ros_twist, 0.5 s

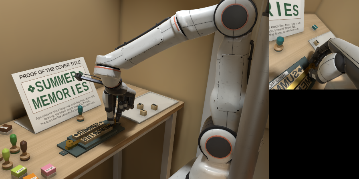R 498 17 37, 1 2 -100, 43 -90 -1, 15, tips 19 49 175, 34 86 177, 9 86 177, -14 57 90, -30 56 81. Base. Camera -209 731 571, 60 -71 -37, -75 -66 5

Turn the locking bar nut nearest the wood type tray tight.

twist: {linear: {x: 0.004, y: 0.000, z: 0.000}, angular: {x: 0.01, y: 0.02, z: -2.19}}
gripper: {position: 0.000}
thumb: {thumb_x: 0.008, thumb_y: -0.003, thumb_z: 0.003}
index: {index_x: -0.001, index_y: -0.003, index_z: -0.001}
middle: {middle_x: -0.001, middle_y: 0.002, middle_z: 0.001}
ring: {ring_x: 0.000, ring_y: 0.003, ring_z: -0.012}
little: {little_x: -0.001, little_y: 0.002, little_z: -0.008}
cmd_vel: {linear: {x: 0.000, y: 0.000}, angular: {z: 0.000}}
